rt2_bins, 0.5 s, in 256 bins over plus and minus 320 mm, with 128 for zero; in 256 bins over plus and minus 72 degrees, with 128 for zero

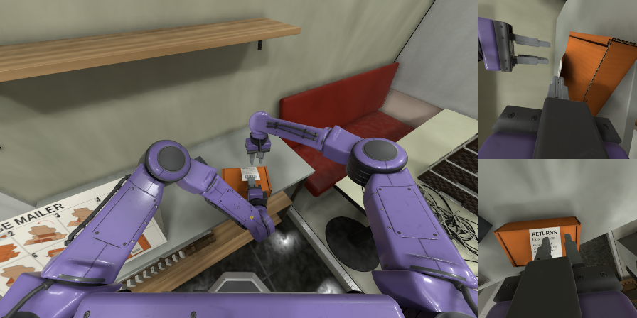R 594 -75 129, 0 0 -100, 16 -99 0, 30. L 495 -50 113, 96 7 -26, -26 -2 -96, 0. Base. Camera 128 1 684, 65 0 -76, 0 -100 0

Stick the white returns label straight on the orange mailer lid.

0 124 138 117 129 128 121 174 126 128 119 128 128 128 255 128 128 128
